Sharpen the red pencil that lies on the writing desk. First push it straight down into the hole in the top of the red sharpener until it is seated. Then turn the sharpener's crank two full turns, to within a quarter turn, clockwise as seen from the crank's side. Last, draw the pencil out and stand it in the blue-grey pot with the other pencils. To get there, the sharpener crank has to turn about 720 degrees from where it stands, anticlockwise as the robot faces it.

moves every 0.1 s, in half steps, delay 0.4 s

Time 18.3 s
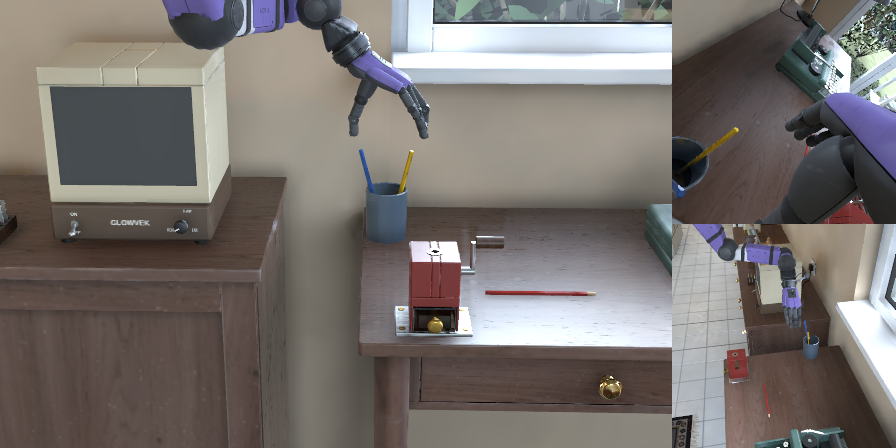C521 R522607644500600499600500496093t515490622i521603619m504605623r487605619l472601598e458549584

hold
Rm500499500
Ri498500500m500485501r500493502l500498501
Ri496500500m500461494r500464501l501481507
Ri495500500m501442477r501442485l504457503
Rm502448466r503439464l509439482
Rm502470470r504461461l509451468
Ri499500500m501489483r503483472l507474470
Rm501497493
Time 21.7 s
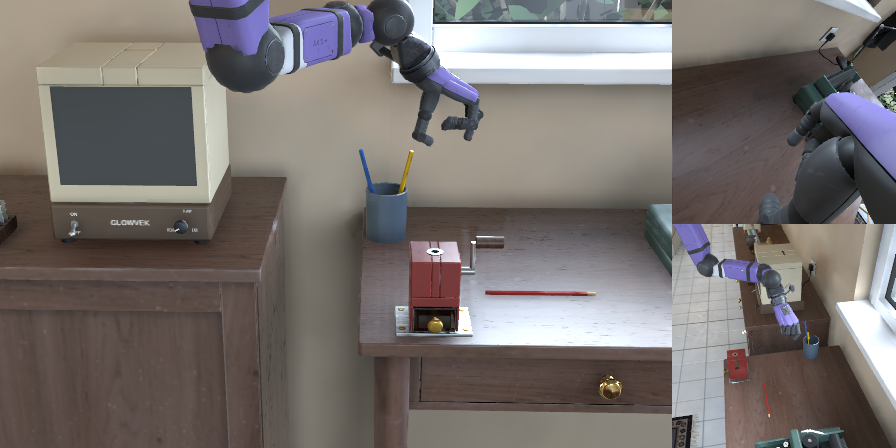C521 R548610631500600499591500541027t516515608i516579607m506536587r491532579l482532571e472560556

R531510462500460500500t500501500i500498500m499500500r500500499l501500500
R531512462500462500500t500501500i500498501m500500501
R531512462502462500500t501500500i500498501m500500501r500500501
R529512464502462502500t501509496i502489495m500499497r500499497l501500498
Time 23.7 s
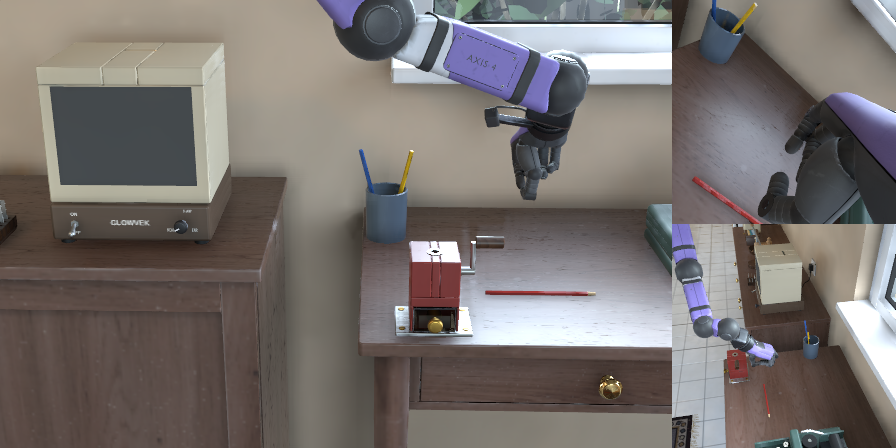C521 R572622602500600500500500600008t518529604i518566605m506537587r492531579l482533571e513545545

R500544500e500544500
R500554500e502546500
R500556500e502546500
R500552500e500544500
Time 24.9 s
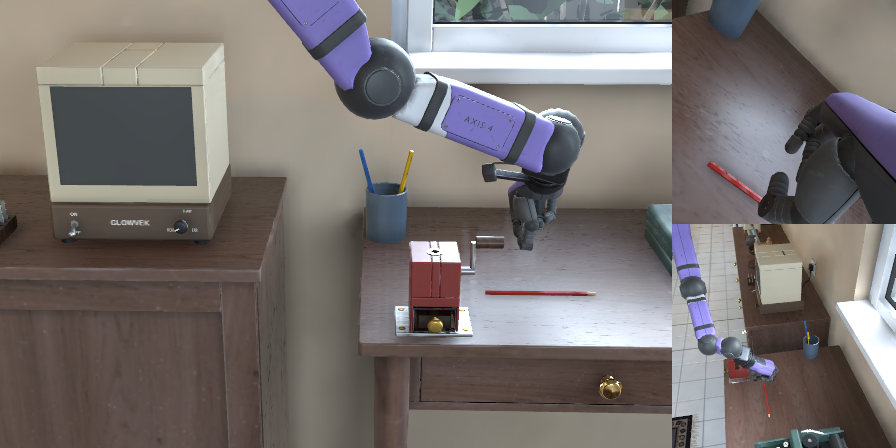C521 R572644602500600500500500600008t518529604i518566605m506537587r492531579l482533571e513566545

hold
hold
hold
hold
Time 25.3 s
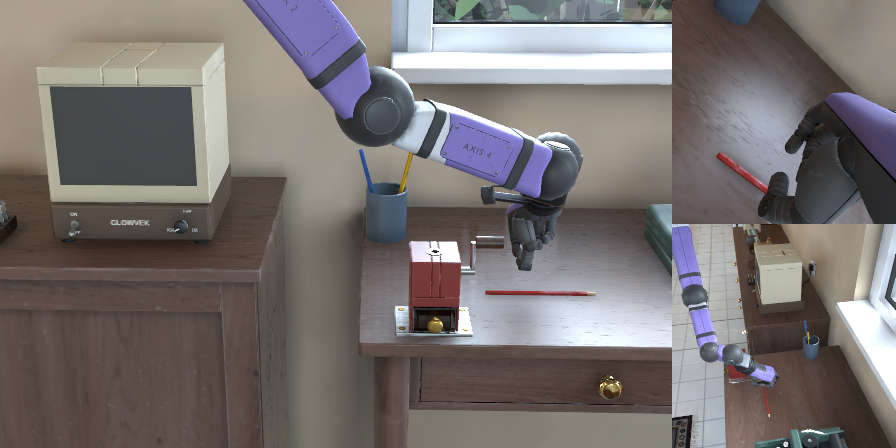C521 R572652602500600500500500600008t518529604i518566605m506537587r492531579l482533571e513574545

hold
R500502500500502500500
R490514500500512504500
R480528500502522508500
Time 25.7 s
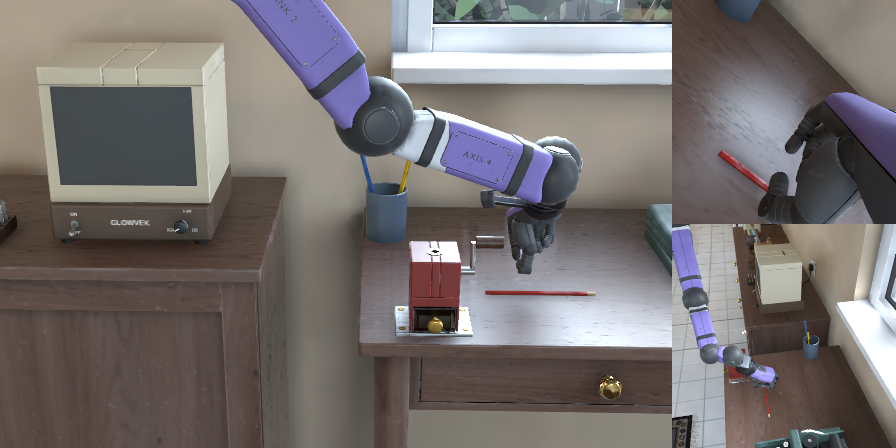C521 R571652602500600500500500600008t518529604i518566605m506537587r492531579l482533571e513575545

R476538500502526508500
R484538500502526508500
R492534500500520506500
R496528500500512502500
R498522500500504500500
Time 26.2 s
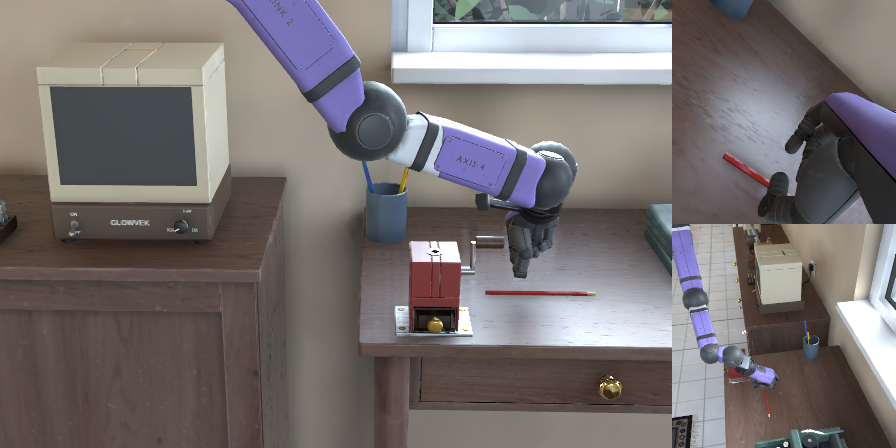C521 R570654602497600500507500600008t518529604i518566605m506537587r492531579l482533571e510578545

R498518500
R502510500
hold
hold
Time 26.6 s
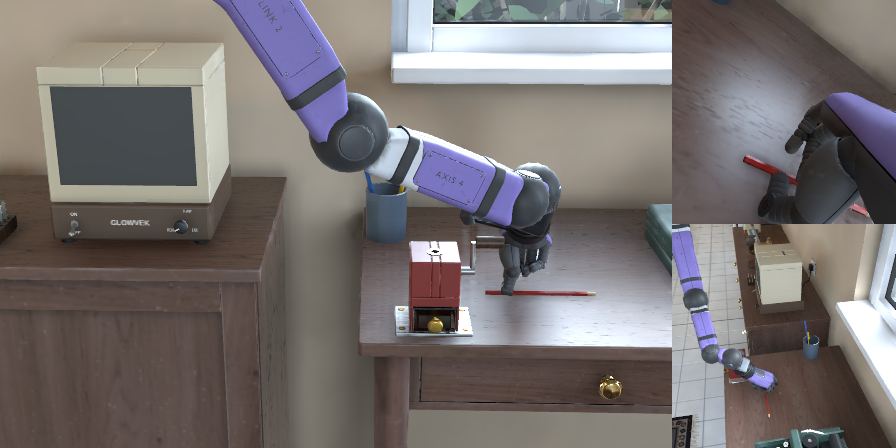C521 R567662602493600501521500598008t518529604i518566605m506537587r492531579l482533571e505581545

hold
hold
R498502500
hold
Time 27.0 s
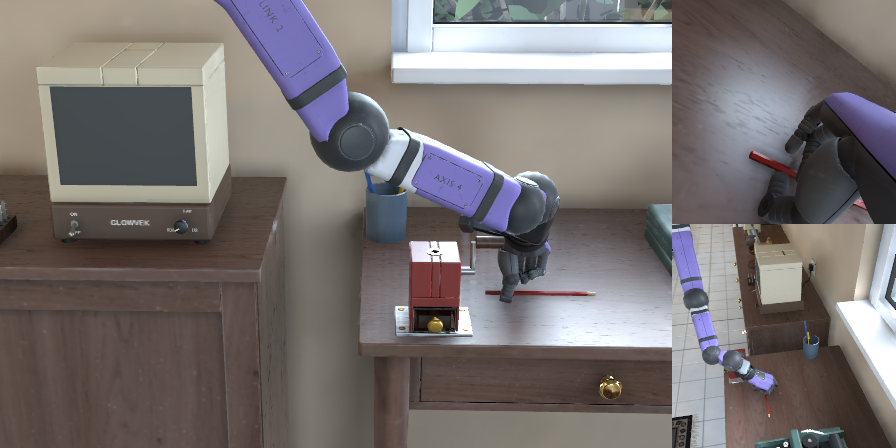C521 R567663602493600502521500598008t518529604i518566605m506537587r492531579l482533571e505580545

R500504500
hold
R500504502
hold
R498504500
Rt500505500i501496500
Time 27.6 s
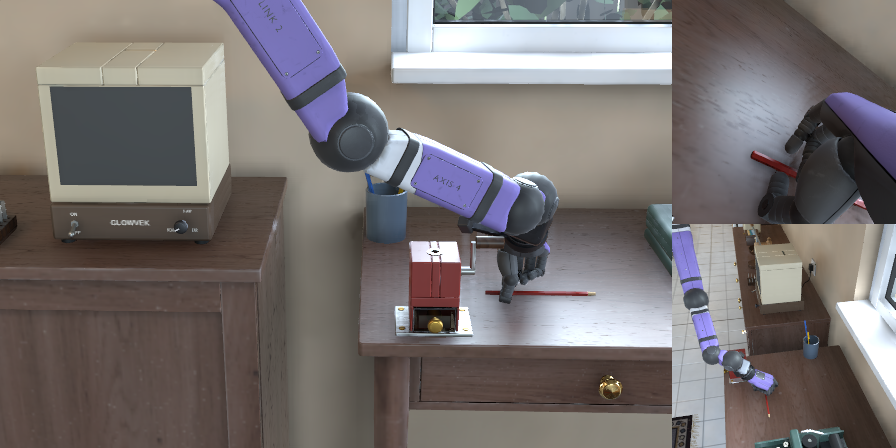C521 R567664602493600501521500598008t518529604i518566605m506537587r492531579l482533571e505580545

hold
Ri500496500
Ri500496500
R500502500i500496500
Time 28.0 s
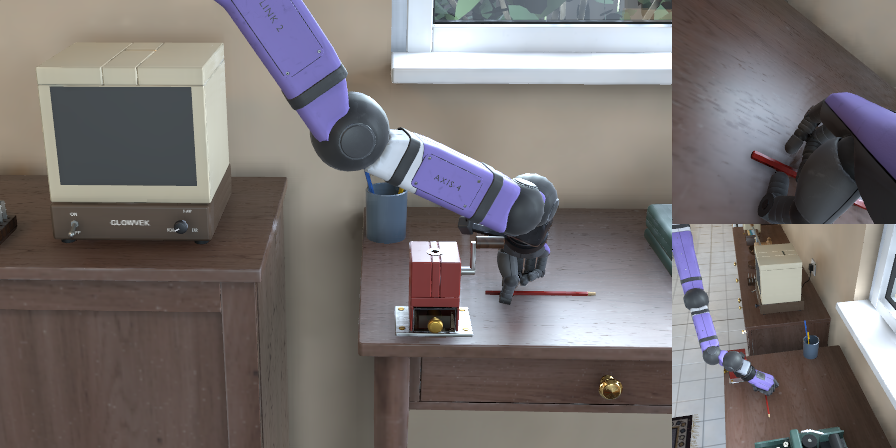C521 R567664602493600502521500598008t518529604i518566604m506537587r492531579l482533571e505580545

Rt500502501i501496500
Rt500503500i501496499
Rt500504500i501496499
Ri500496499
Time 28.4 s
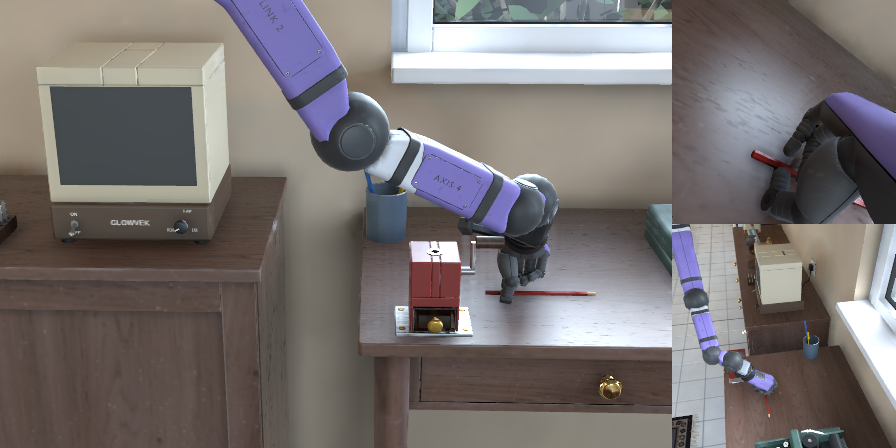C521 R567664602493600502521500598000t518534604i519561604m506537587r492531579l482533571e505580545

Rt500503500i500496499
Rt500499500i500499500r500500499
Rt500501499i500498499m500499498r500499497l501499498
Rt500502498i500498498m500498496r500499496l501499496
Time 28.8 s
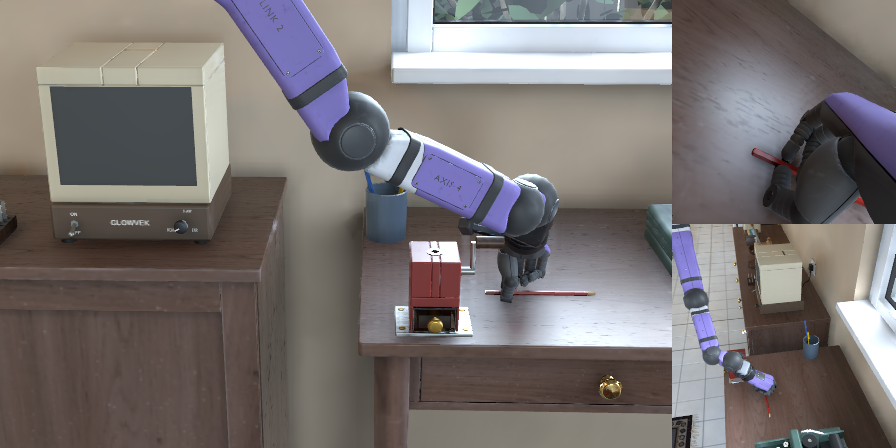C521 R567665602493600501521500598000t518537603i520556603m506537587r492531579l482533571e506580545

R500502500t501504498i501496498m500498496r500499496l502499496
Rm500498496r500499496l502499496
Rt500503499m500498496r500499496l502500496
Rm500499496r500499496l501499496
Rm500499496r500499496l501500497
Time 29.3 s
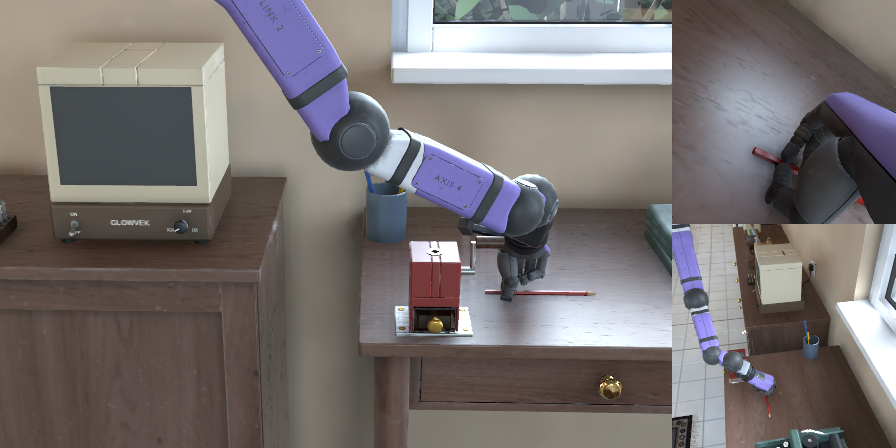C521 R567665602493600501521500598000t518538603i520555603m507535583r492530575l482531567e506580545

Rm500499496r500499496l500500497
Rt500503498m500499496r500499496
hold
Rm500500497r500500497l500500499
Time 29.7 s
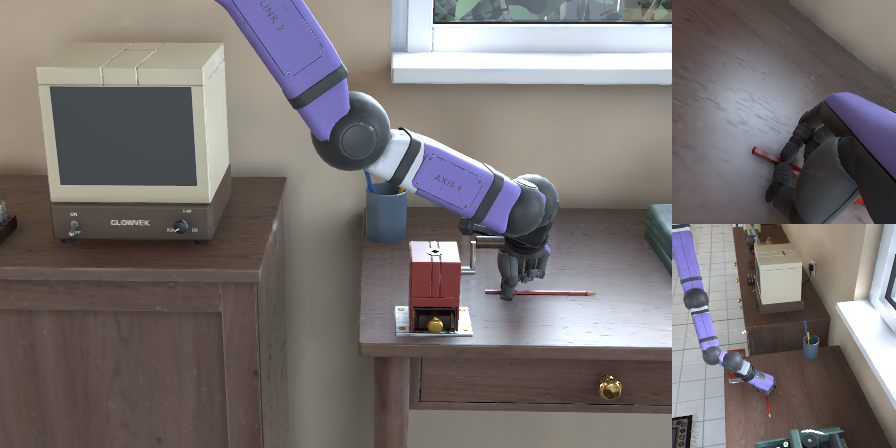C521 R567665602493600501521500598000t518538604i520554603m507533578r492529571l484531562e506580545

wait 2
R498496500
R498490500500502500500m500500499r500501498l501500500
R500482500
R500480500t500504498i500496498r500501498
R502478500
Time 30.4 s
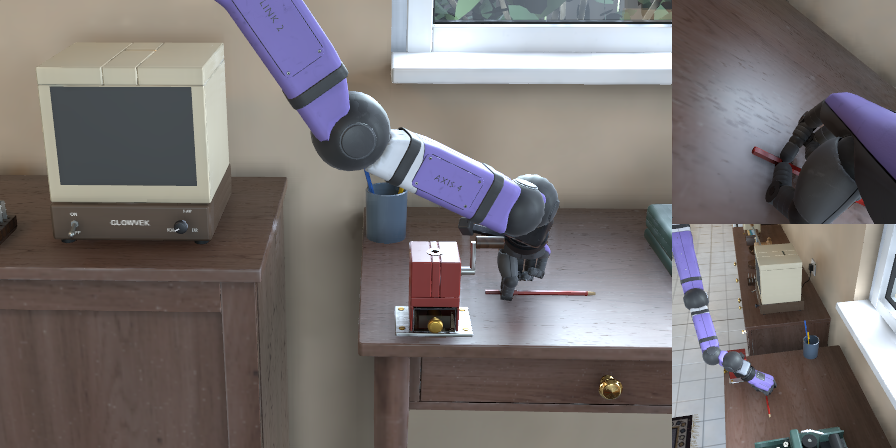C521 R567665602493600501521500598000t518538603i520554603m507533573r492529567l483531559e505580545

R498476500
R500470500
R500466500
R500458500
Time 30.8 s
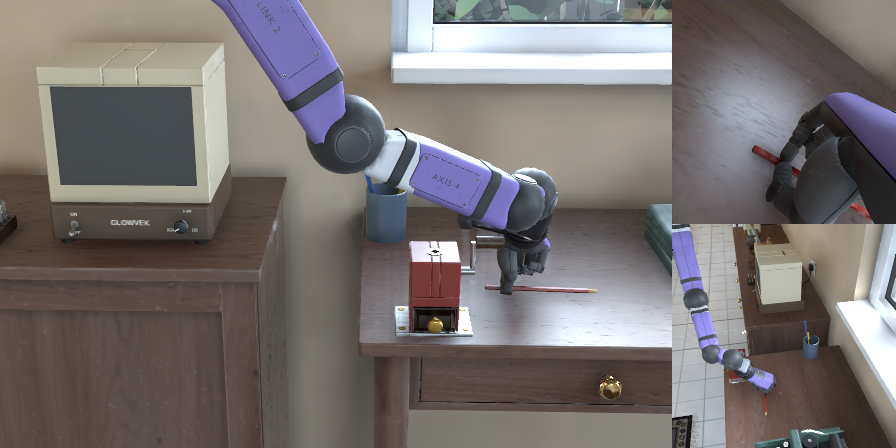C521 R567661602494600502522500598000t518538604i520554603m507533573r492529566l483531559e504581544

R500454500
R500456500
R502462500
R502476500
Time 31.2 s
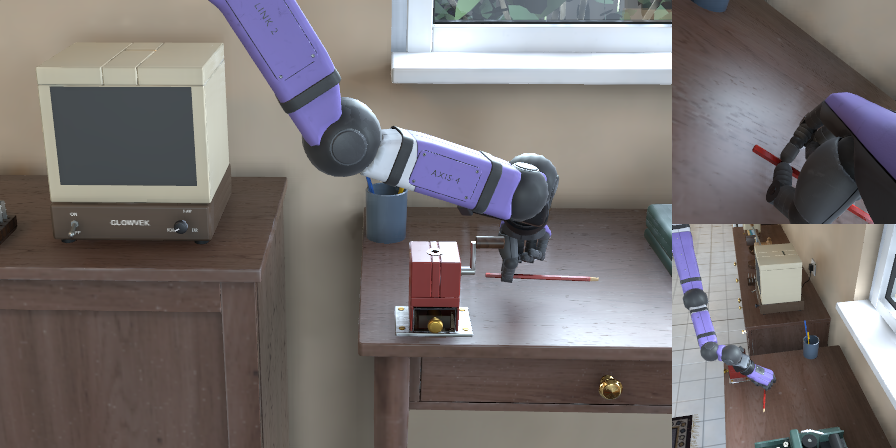C521 R567655602494600502522500598000t518538604i520554603m507533573r492529566l483531558e503582544

hold
R498500500500500502500
hold
hold
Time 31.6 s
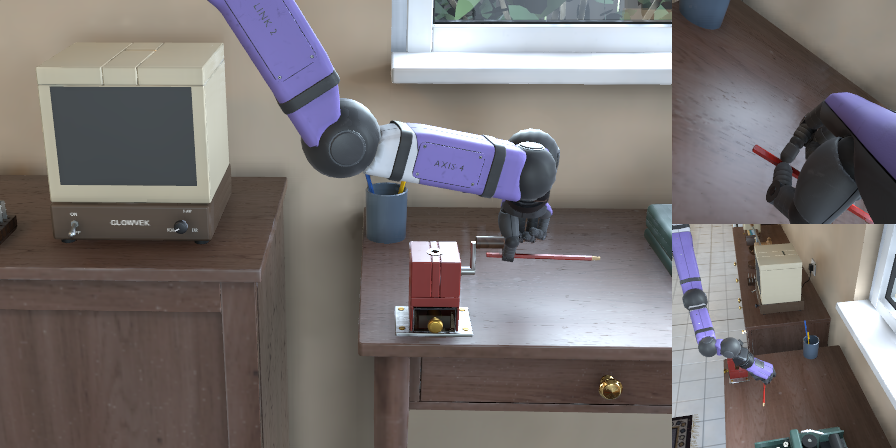C521 R567647602494600502522500598000t518538604i520554603m507533573r492529566l483531558e503582543

R502476498504506502500
R504454498508514504500
R506444496512522508500
R506450498516528512500
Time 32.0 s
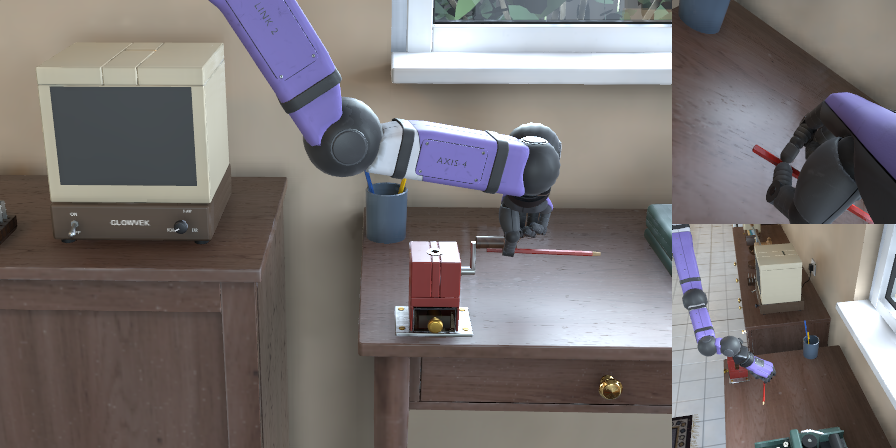C521 R567646602493600502522500598000t518538604i520554603m507533573r492529566l483531558e503581543

R508452496520532514500
R510454496520532512500
R510454496520530512500
R510454498522530512500
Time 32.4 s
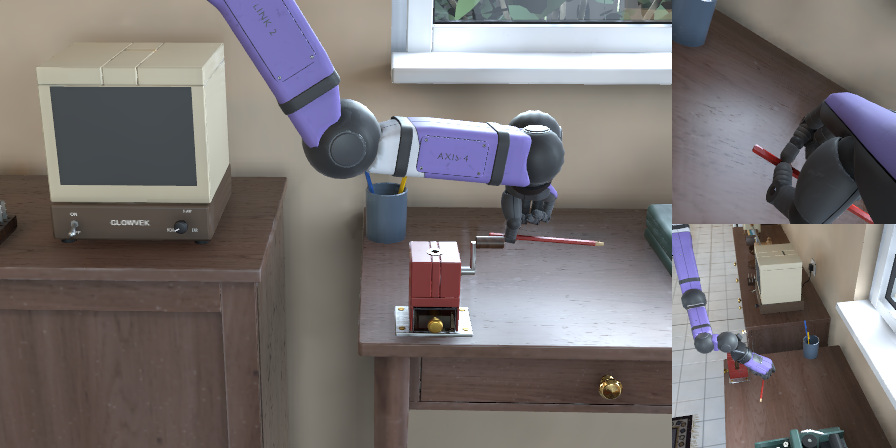C521 R567639602491599507530496595000t518538604i520554603m507533573r492529566l483531558e503582542

R512454496522532512500
R512456496522532512500
R512454496522530512500
R514454496524528512500
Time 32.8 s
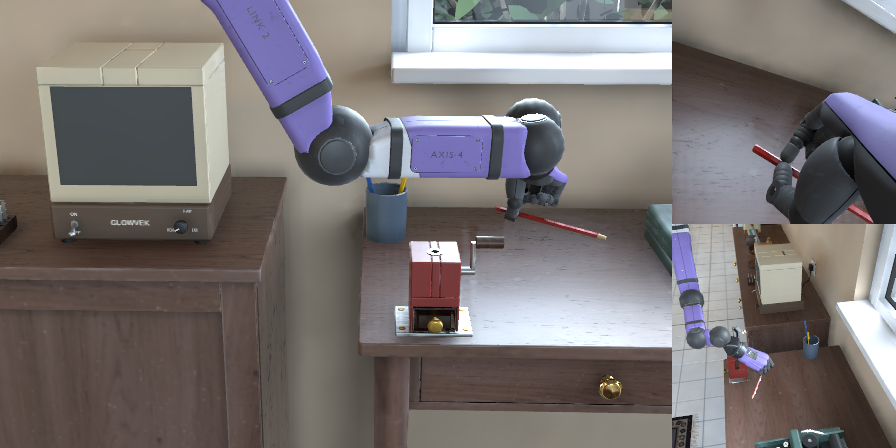C521 R569628602485596524553487584000t518538604i520554603m507533573r492529566l483531558e500584539

R512454496524528512500
R510456494524528512500
R506454492524528512500
R500454490526528512500
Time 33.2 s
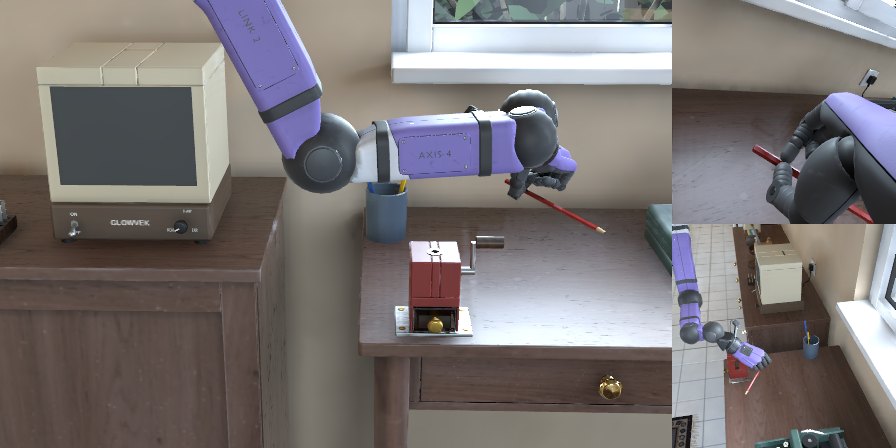C521 R572620602484590540569482570000t518538604i520554603m507533573r492529566l483531558e496585538

R492454484526528512500
R484458482528528512500
R478464478528526510500
R472468476528526510500
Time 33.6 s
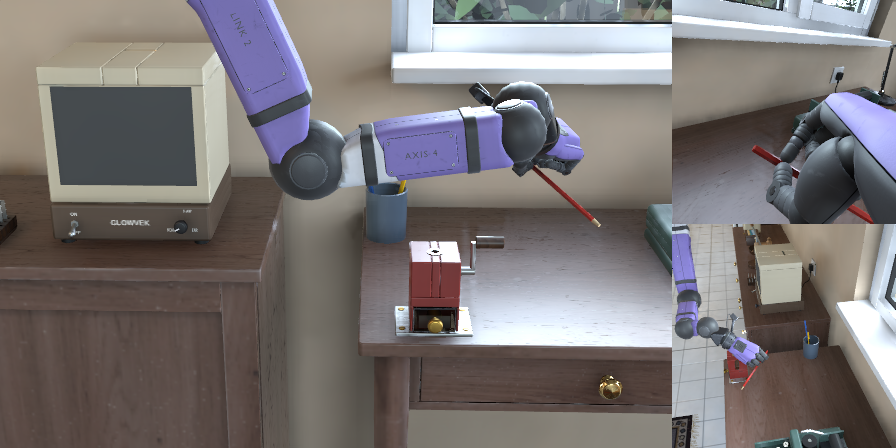C521 R574610602486581557583479552000t518538604i520554603m507533573r492529566l483531558e492587536

R466472471528526510500
R460476471530526510500
R458482469530524508500
R458484469530524508500
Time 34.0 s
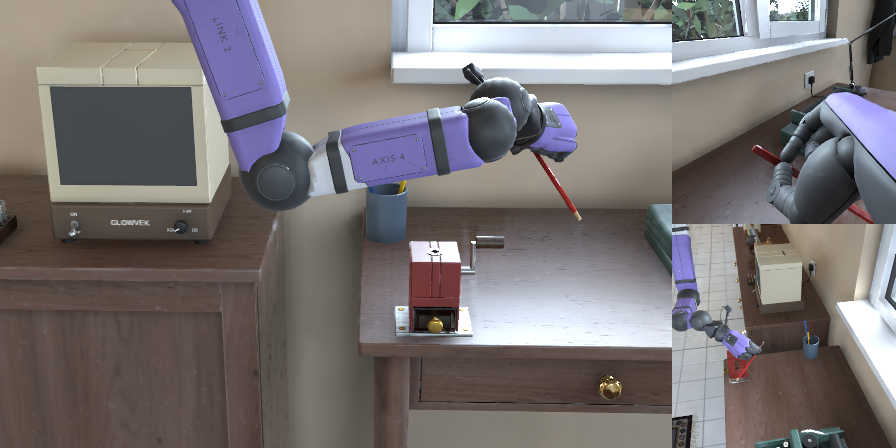C521 R571600598493566575594479528000t518538604i520554603m507533573r492529566l483531558e479591535

R456488469530522508500
R454490471532522506500
R454494469534522507500
R452494469534522507500
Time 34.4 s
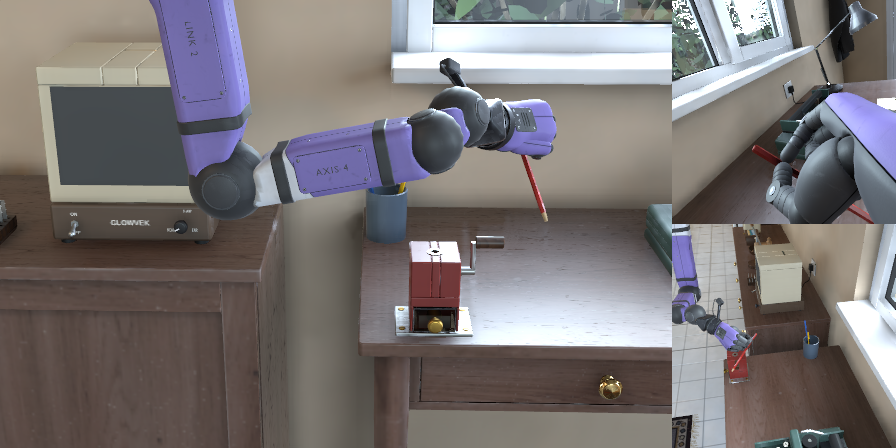C521 R564595592503550586598482507000t518538604i520554603m507533573r492529566l483531558e462593536

R452496469534520505500
R450496469534520505500
R450500469534520505500
R450502469534518503500
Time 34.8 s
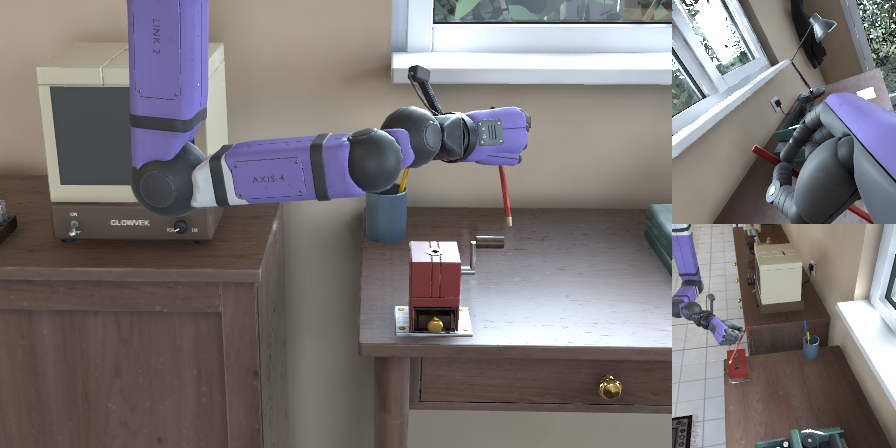C521 R555592586515530594599488488000t518538604i520554603m507533573r492529566l483531558e443591540

R450508471536518501500
R454514471534516501500
R462524477524510500500t500505496i501497498r499500498
R478526484
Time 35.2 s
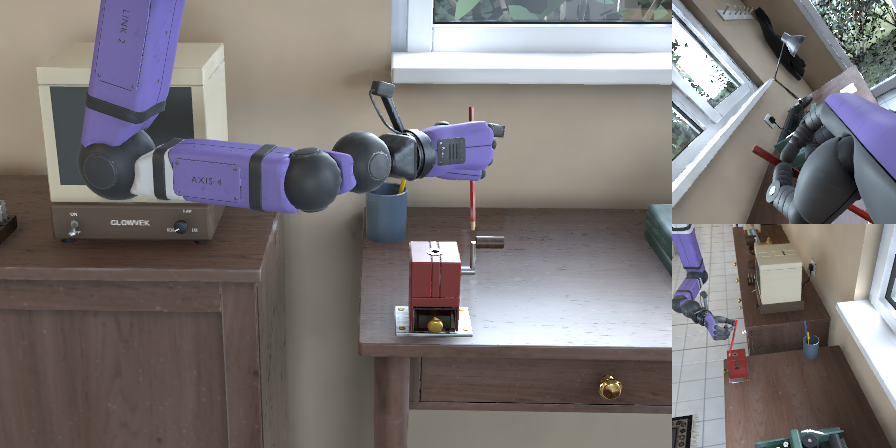C521 R546591580528509596596496472000t518538604i520554603m507533572r492529566l483531558e428587547

R490518492
R496508498500500500500
hold
hold
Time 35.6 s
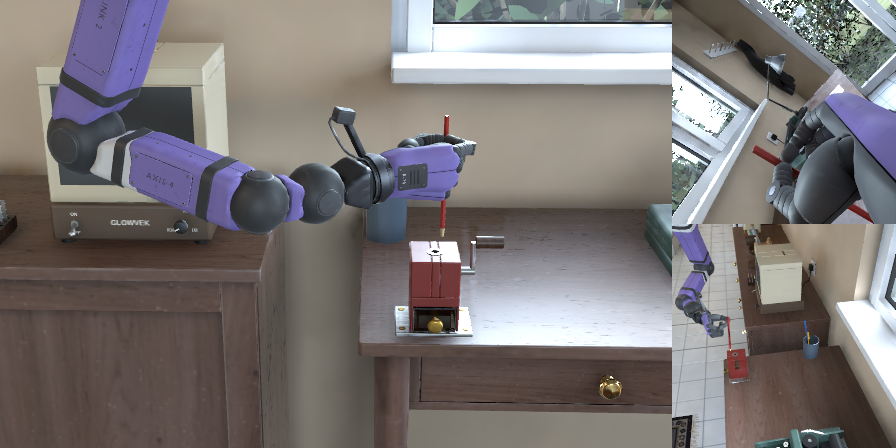C521 R538593574537491592593503463000t518539604i520554603m507533572r492529566l483531558e422583556

hold
R498504512
R494508522
R492512528
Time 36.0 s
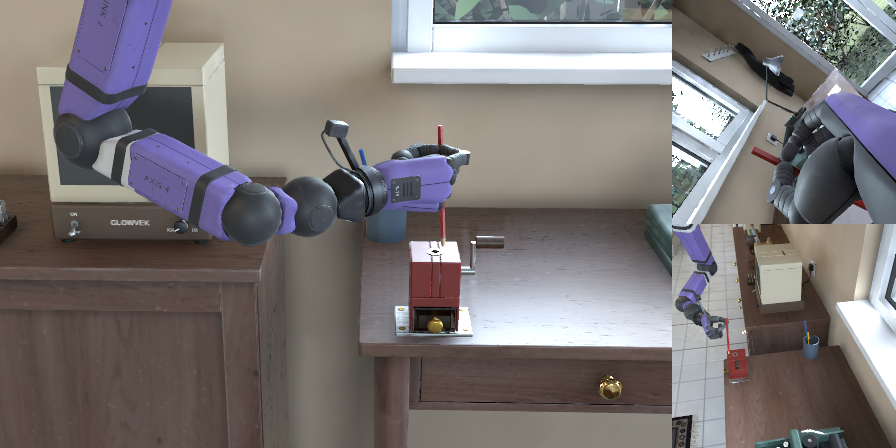C521 R537595574537491592593503463000t518539603i520554603m507533573r492529566l483531558e423583557

R494510524
R496510520
R496510514
R498508506
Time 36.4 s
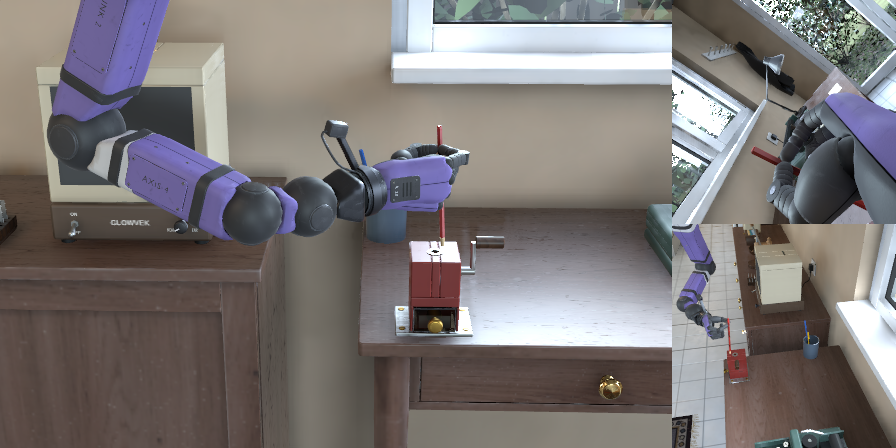C521 R536596577537491592593503463000t518539603i520554603m507533573r492529566l483531558e419582552

hold
R500500500
hold
Rt500504498
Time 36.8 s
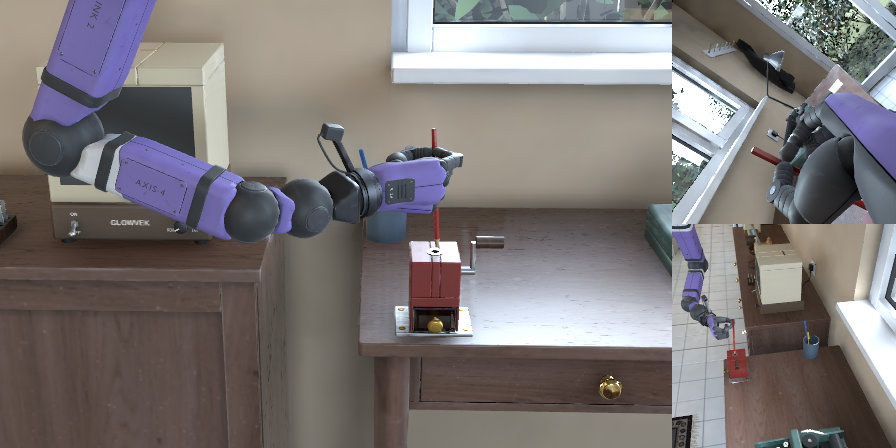C521 R535598580537491593593503463000t518539603i520554603m507533573r492529566l483531558e416582545

R500502500
R498504500
R498504500
R500504500
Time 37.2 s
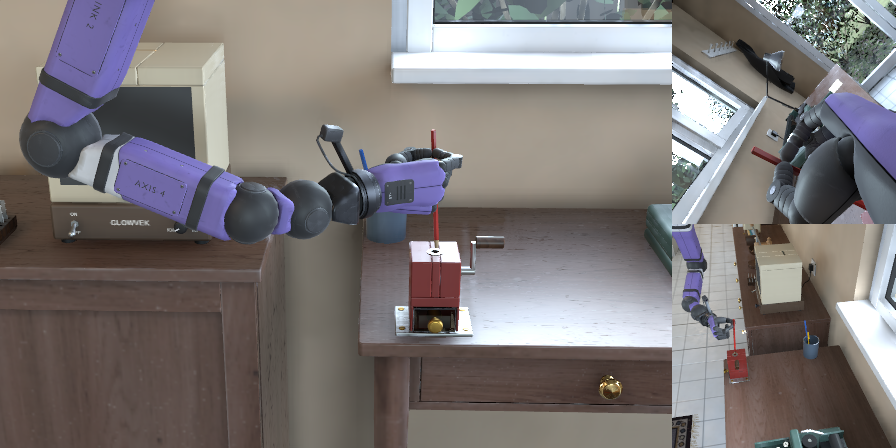C521 R535598580537491592593503463000t518539603i520554603m507533573r492529566l483531558e416582544

R500506500
R500508500
R500508500
R500508500
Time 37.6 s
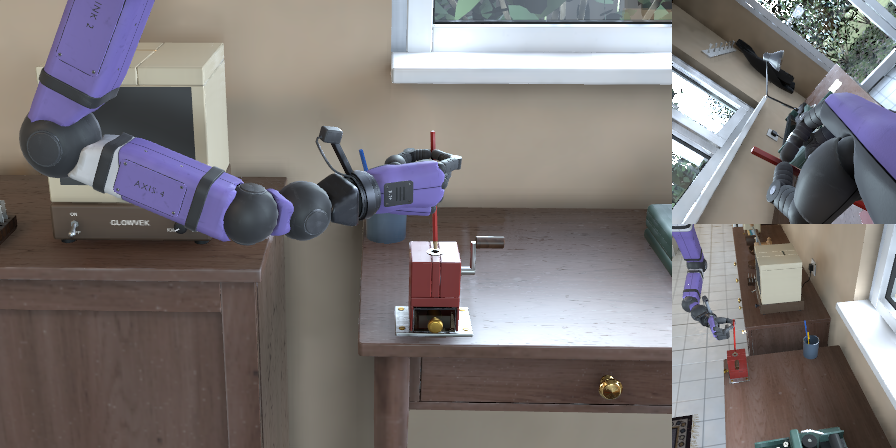C521 R535599580537491592593503463000t518539603i520554603m507533573r492529566l483531558e416582545

R500506500
R500504500
hold
hold
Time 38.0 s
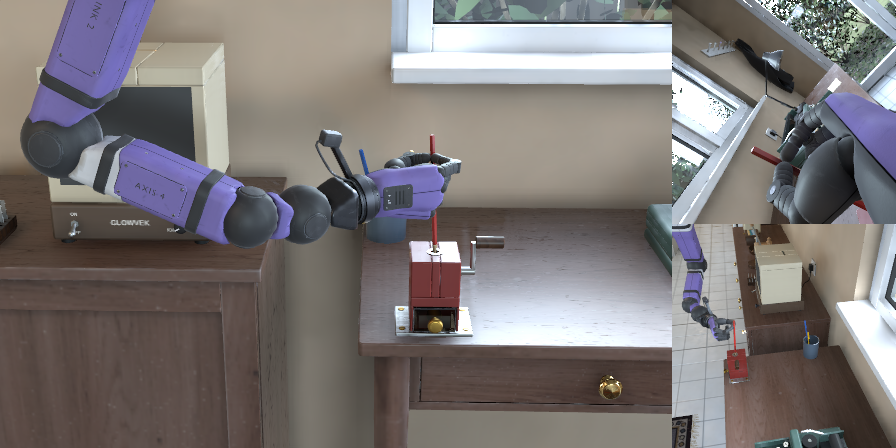C521 R535600580537491592593503463000t518539603i520554603m507533573r492529566l483531558e416582545

hold
R500508500
R500516498
R502524498
R502528498
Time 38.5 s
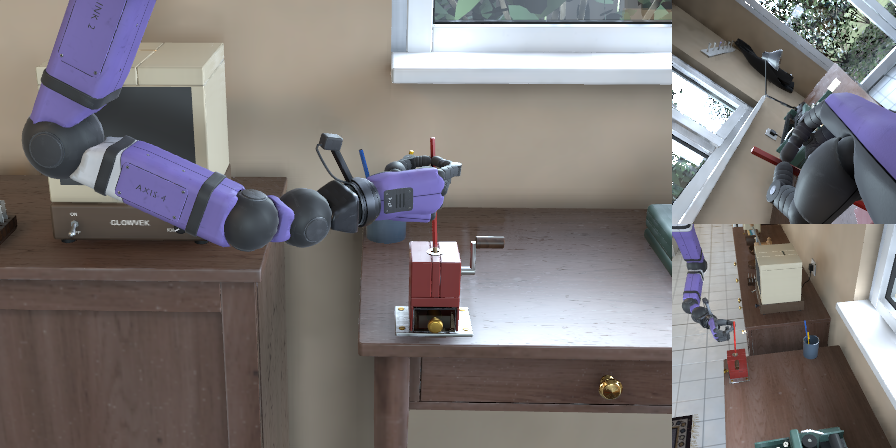C521 R535601580537491592593503463000t518539603i520554603m507533573r492529566l483531558e416582545

R502530498
R500530498
R500528500
R502526500
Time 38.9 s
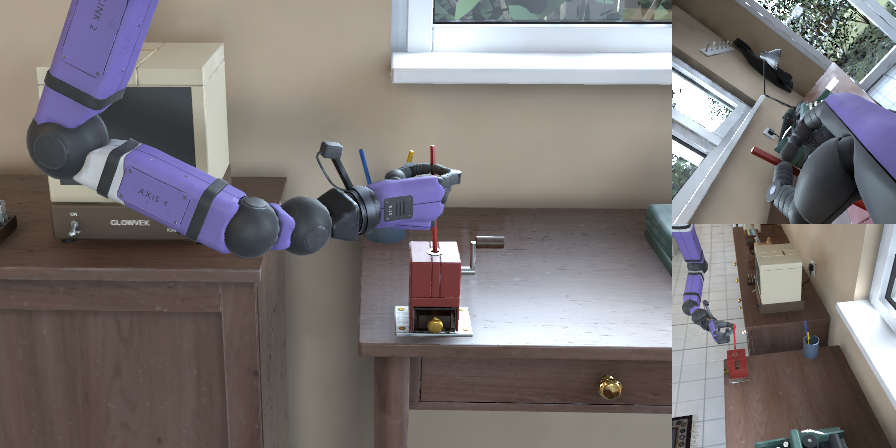C521 R535605580537491592593503463000t518539603i520554603m507533573r492529566l483531558e418583545

R502520500
R500516500
R500512500
R500508500
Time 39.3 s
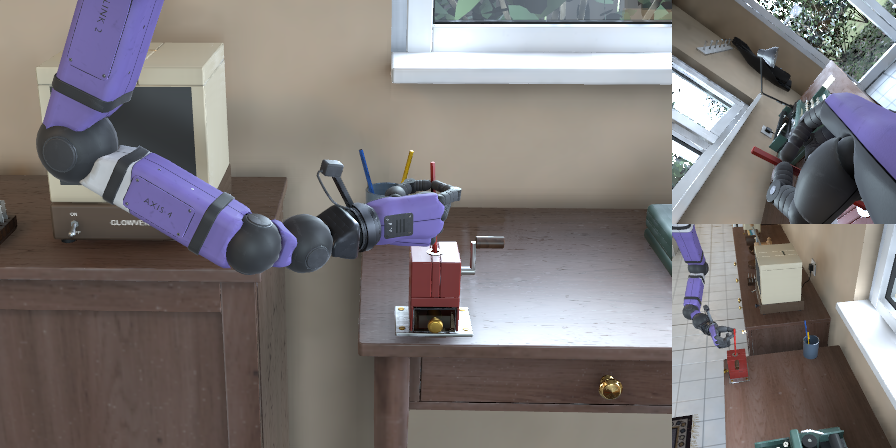C521 R535611580537491592593503463000t518539603i520554603m507533573r492529566l483531558e421584546

R500504500
hold
hold
hold
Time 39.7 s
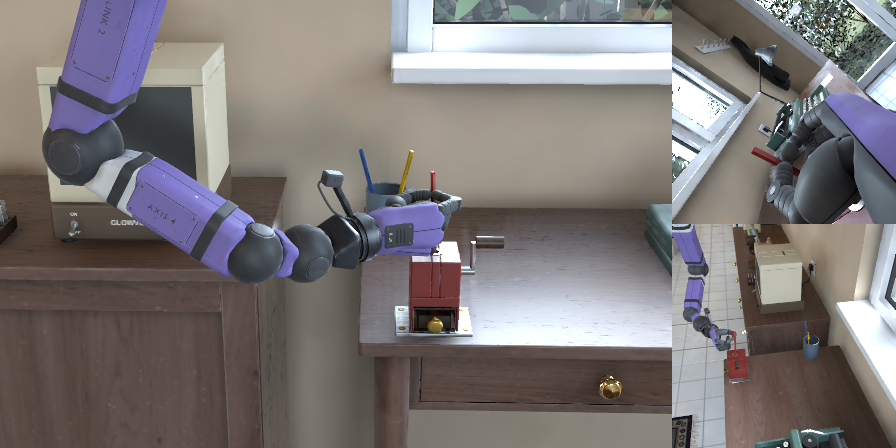C521 R535613580537491592593503463000t518539603i520554603m507533573r492529566l483531558e422585546

Rt501503500i500497500l500500501
Rt502497506i498508510m500500502r500500499
Rt500478516i495528517m500501507r500500503l500500502
Rt499461518i496542515m500502511r500500505l501500505
Rt499459512i498538506m500503511r499502509l500501508
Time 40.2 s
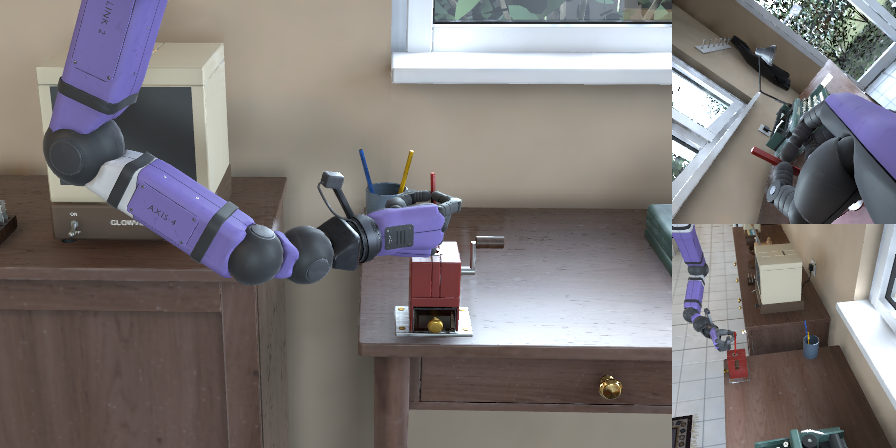C521 R535614580537491592593503463000t518539603i520554603m507533573r492529566l483531558e422585546

Rt498471504m500503508l500501505
Rt499485499i500511497r500502506l500501503
Rt500493499r500501503l500501502
Rt499497499r500500502l500501505
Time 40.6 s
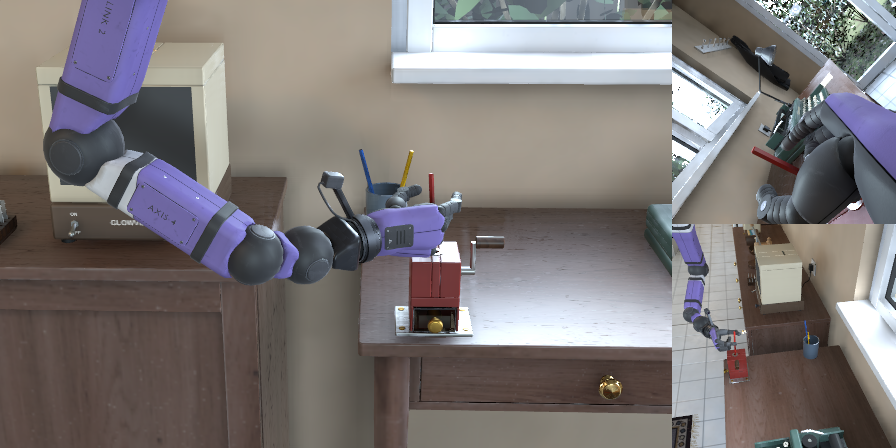C521 R535614580537491592593503463043t518506623i515593621m507534583r492530571l483531563e422585546

R498500492t498499500r500500501
R492502478
R488502468t499500500
R485500466500502500500
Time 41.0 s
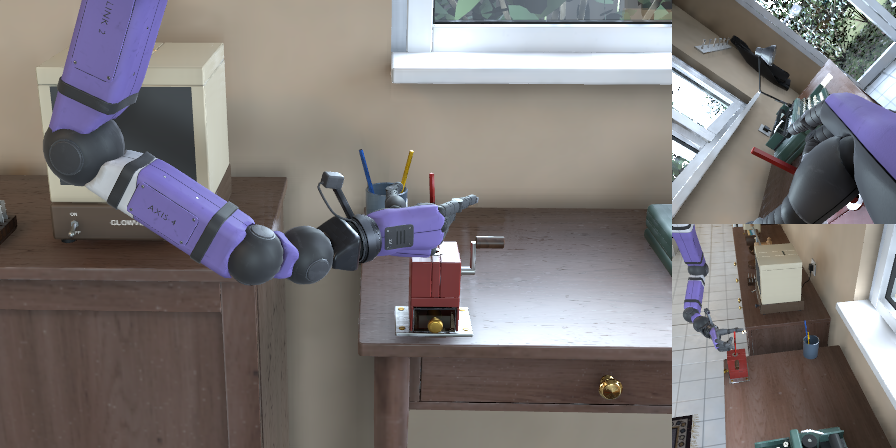C521 R535614580537491592593503463065t517490622i516603619m507536587r491531577l482532567e422585546

R484500468502510500500
R484500472504518500500
R482502474504522500500
R486502476504520498500
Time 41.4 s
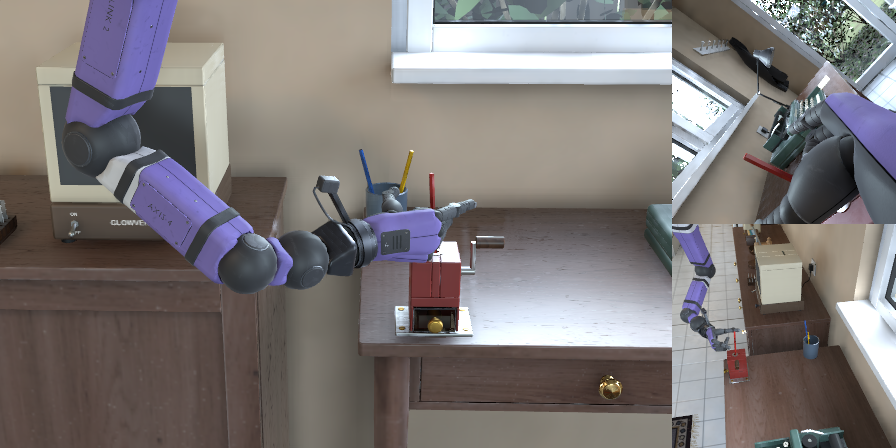C521 R534614574538491592592503462065t515490622i515604618m507536587r491531578l482532570e428585557

hold
R498500496502504500500
R500500498500500500500
hold
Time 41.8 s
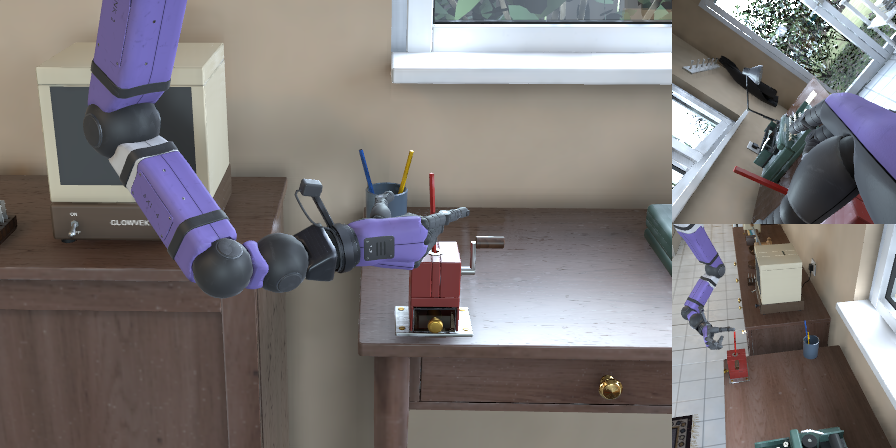C521 R531614569550489586586504450065t515490622i515604618m507536587r491531578l482532570e432582570

hold
R500494500
R498482502e500482502
R498468500e500466502
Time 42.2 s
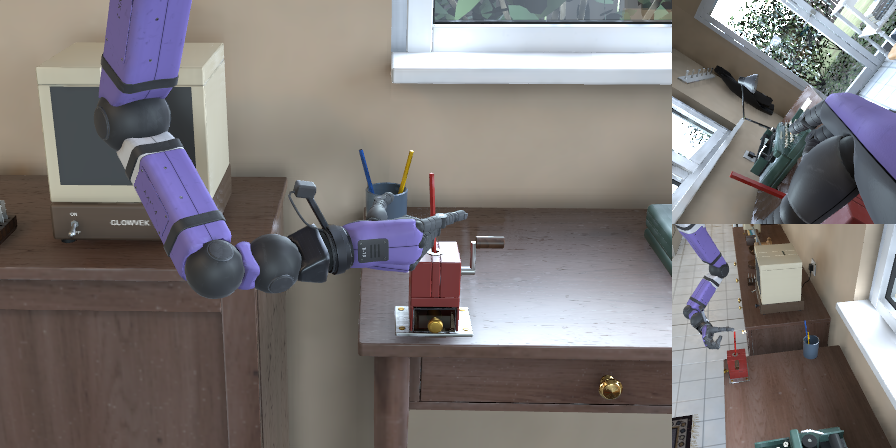C521 R531614568552488585586504448065t515490622i515604618m507536587r491531578l482532570e433582571

R500454500e500454502
R500444500e494452504
R500446500e494452504
R500454500e498454502
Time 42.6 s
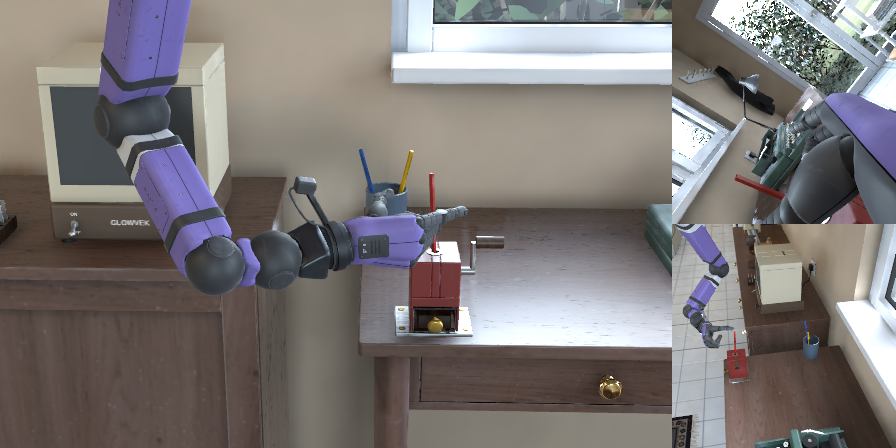C521 R531610568552488585586504448065t515490622i515604618m507536587r491531578l482532570e433579571

R500456500e500456500
R500456500e500456500
R500458500e500456500
R500458500e500456498
